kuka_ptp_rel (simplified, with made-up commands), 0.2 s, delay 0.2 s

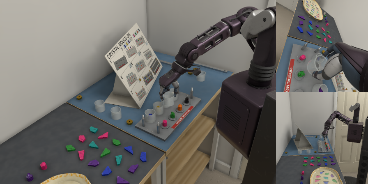R joints 115 19 -111 116 102 -33 7, 373 107 131, 1 -1 -100, 8 100 0, 28, tips 13 10 104, 12 64 105, 5 38 53, -8 35 48, -18 34 44. Torso joints 614. Base. Camera -375 555 759, 76 -32 -57, -42 -90 -6

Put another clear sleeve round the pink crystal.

PTP_REL {A1 -2.15, A2 -2.66, A3 -4.08, A4 0.15, A5 -7.07, A6 4.24, A7 4.66}
GRIP(13.2)
SET_torso({t1 1.3})
